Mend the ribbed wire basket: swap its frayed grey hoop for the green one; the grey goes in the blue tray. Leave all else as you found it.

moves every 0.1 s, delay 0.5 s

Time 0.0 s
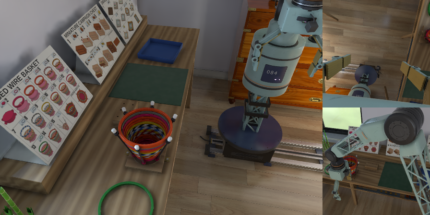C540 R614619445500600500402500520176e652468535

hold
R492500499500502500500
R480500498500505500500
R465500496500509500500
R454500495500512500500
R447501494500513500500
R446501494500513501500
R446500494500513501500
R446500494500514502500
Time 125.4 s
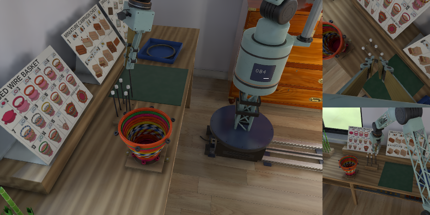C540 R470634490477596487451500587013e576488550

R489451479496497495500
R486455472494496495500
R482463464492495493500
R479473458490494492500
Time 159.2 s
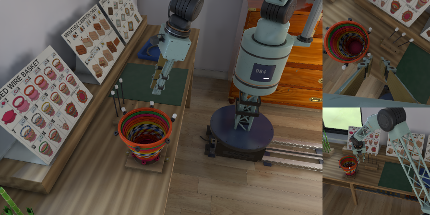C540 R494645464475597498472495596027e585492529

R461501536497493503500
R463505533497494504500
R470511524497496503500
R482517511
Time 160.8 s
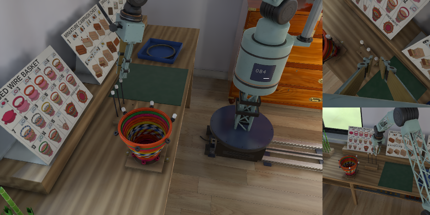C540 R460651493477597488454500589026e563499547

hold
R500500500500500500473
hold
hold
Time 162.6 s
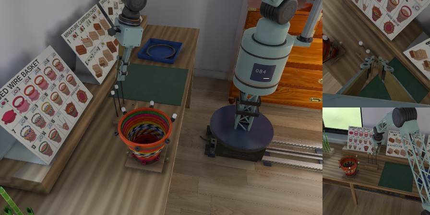C540 R459652492477597488454500589013e563500547

hold
R500500500
hold
R500497500
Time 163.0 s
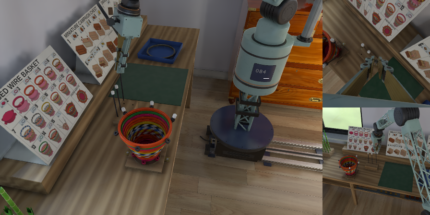C540 R459643492477597488454500589013e566496548

R500487499
R502474498
R505461493500499501500
R509455486501498501500
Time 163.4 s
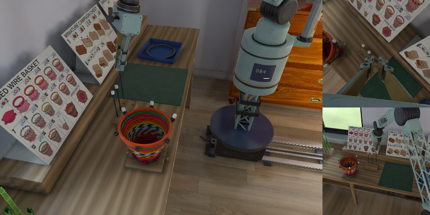C540 R459641492477597488454500589013e566496548

R516459476502497501500
R521466468503496501500
R525476461504496502500
R527483457504495502500
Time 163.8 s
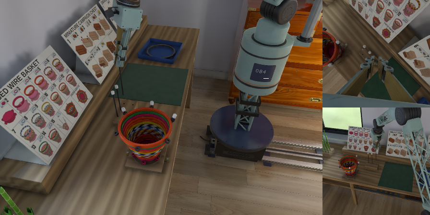C540 R459632491476596488453500589013e570492550

R528490455503495502500
R528491456503495502500
R530491456503494502500
R530491455503494502500
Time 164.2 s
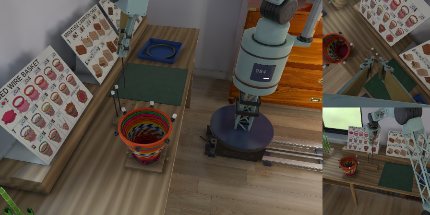C540 R468616479475596490449495586013e580487546

R529492455502495502500
R528491456502495502500
R529491456503494502500
R529491456503494502500
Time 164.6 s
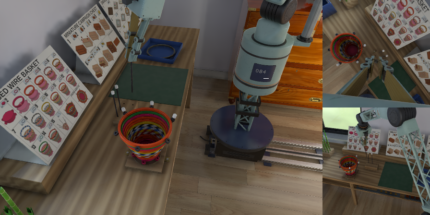C540 R482611458471596494442488580013e588487536

R529491455503495502500
R529491455502494502500
R529491455503494502500
R529491455503495502500
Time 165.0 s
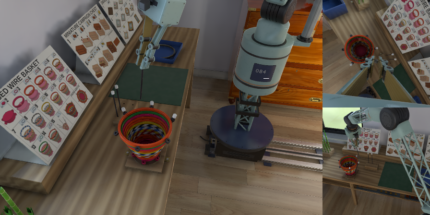C540 R493608441469595496437483576013e595488526

R529491455502495502500
R529491455502494503500
R529491455502494503500
R529493455503494503500
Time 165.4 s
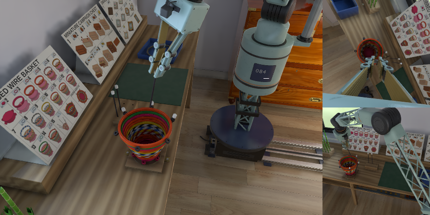C540 R507603420466594498431476569013e601492515

R528495456503495503500
R525501460502495503500
R514516476
R501530494500498501500
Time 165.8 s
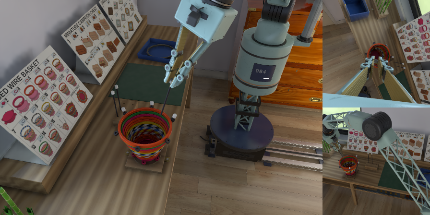C540 R520599401463593500427471562013e607497504

R494533505
R493524506
R496510504
R499503502
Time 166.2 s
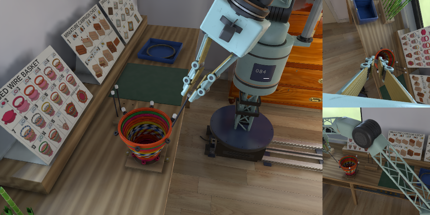C540 R528603388459591502425466557013e612505492

hold
hold
hold
R499503500
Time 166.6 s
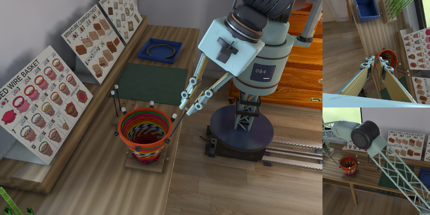C540 R526611389460592500425467557013e610506492

R499504501
R499506501
R499505502
R498505502
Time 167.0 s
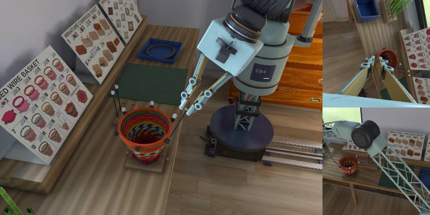C540 R526611390460592500425467557013e610506492

R498505502
R499505501
R499505501
R499505501
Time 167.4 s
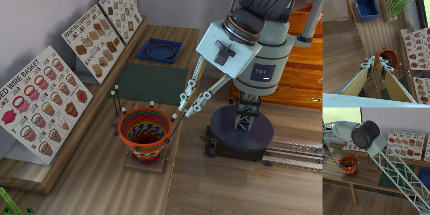C540 R526613390460592500425467557013e610506492

R498505501
R498505501
R498505502
R499505502
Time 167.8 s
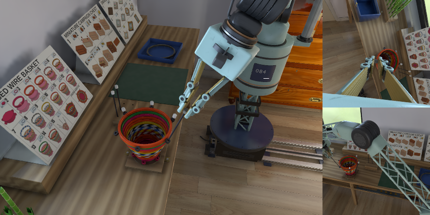C540 R525616391460592500425467556013e610506492

R499505501
hold
hold
R500500501
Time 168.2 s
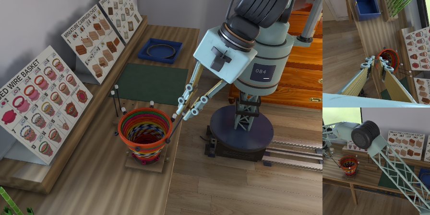C540 R524618391460592500425467557013e609507492

hold
R500501500
R498507501
R496515503
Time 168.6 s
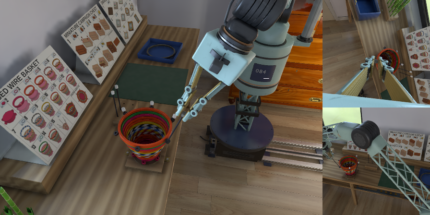C540 R524619391460592500425467557013e609507492

R494520505
R494520505
R495521505
R495522504
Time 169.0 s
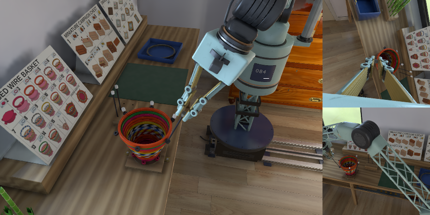C540 R524620392460592501425467557013e608507492

R495521505
R494520505
R494520505
R495520505
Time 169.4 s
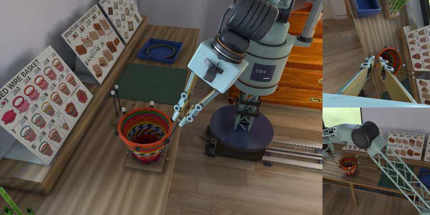C540 R521629394460592500425467557013e606509491

R495521505
R494520505
R494521505
R494520505
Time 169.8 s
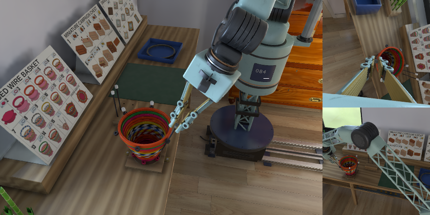C540 R519638396460592501425467557013e604511490

R495517504
R497513503
R499507501
R500503501500500499500
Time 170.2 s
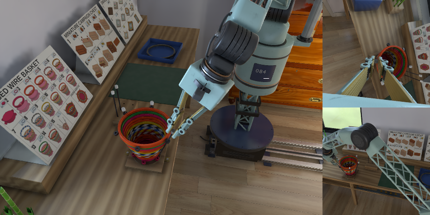C540 R516647398460592501425467557013e601514489

hold
R500500500
hold
R499502500
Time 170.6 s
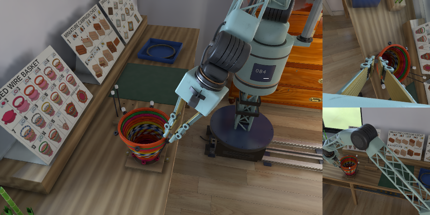C540 R515652399460592500425467557013e599516488

R499504501
R499505501
R499504501
R499504501
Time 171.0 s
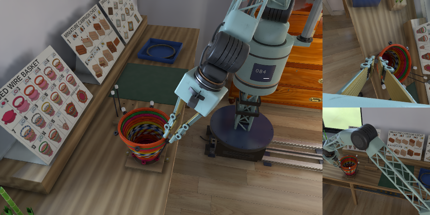C540 R515652399461592500424467557013e599516488

R499504501
R499504501
R499504501500500500513
hold
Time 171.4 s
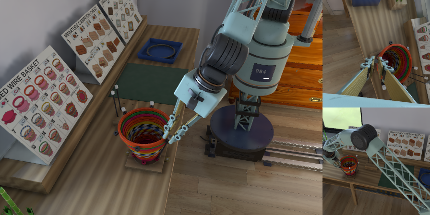C540 R514654399461592500424467557013e599517488

hold
hold
hold
hold
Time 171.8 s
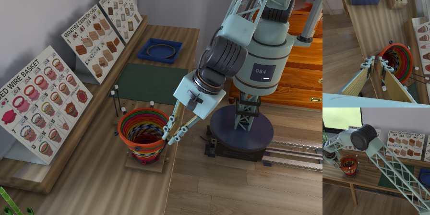C540 R514656400461592501424467557013e598518487

hold
hold
R505488500
R508476502
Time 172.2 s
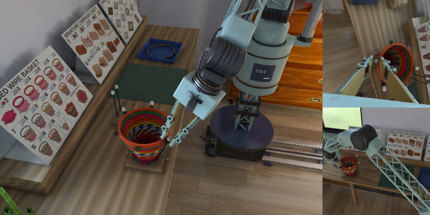C540 R514656400461592501424467557027e598518487

R504470513498497499500
R493477525497495497500
R480488538496492494500
R473497543494491493500
R468502546493491493500
R468502547493491493500
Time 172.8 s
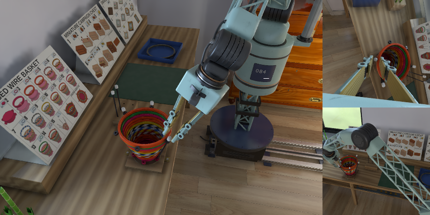C540 R516648402460592499423468556027e601512492

R469501546493491494500
R470502544493491494500
R473501541493492495500
R473502539493492496500
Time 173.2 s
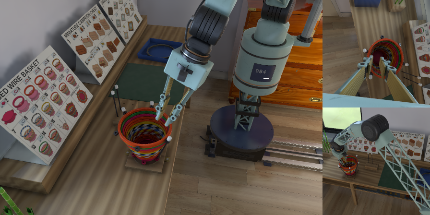C540 R506646419468594487415477548027e593502508

R474502539492492497500
R474501539492493497500
R473501539492493497500
R473501538491492498500
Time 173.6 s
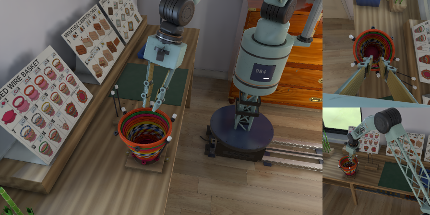C540 R493646437477594474408488538027e582497524

R473502540490492499500
R472502542489491499500
R471502544488491500500
R468502545487490500500
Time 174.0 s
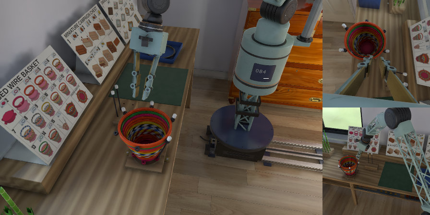C540 R482646453484591462404496529027e572496538

R469501546487490501500
R469505542488490501500
R471507537488491501500
R480513519491494501500
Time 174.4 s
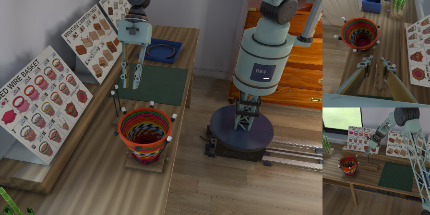C540 R470647471491584447401500517027e560500553

R491517499495497501500
R500512489
hold
R501500499
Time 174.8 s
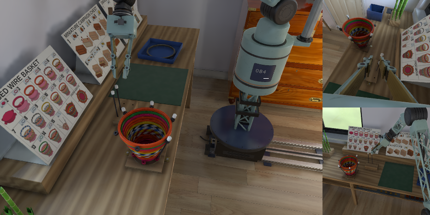C540 R457648488498574433400500503027e545509568

hold
hold
hold
R500506494
